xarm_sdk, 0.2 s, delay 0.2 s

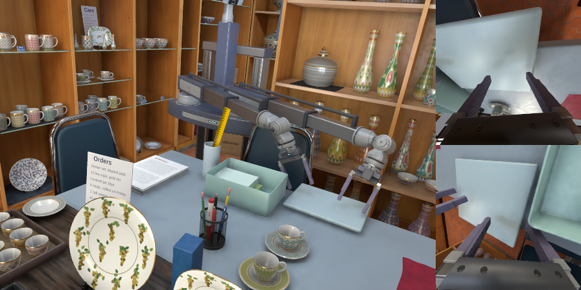R 429 692 56, -2 49 -87, 12 -87 -48, 80. L 443 893 50, 41 -19 -89, 6 98 -18, 80. Camera 1597 1015 617, -80 -49 -35, -55 83 8
right.set_servo_cartesian([429.0, 692.2, 56.1, -151.0, -2.3, 6.7])
right.set_gripper_position(850)
left.set_servo_cartesian([442.8, 893.1, 50.5, -168.6, 24.2, -178.5])
left.set_gripper_position(849)

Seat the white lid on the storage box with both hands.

right.set_servo_cartesian([428.9, 692.2, 56.2, -151.0, -2.3, 6.7])
left.set_servo_cartesian([438.3, 928.0, 44.1, -168.9, 20.0, -179.9])
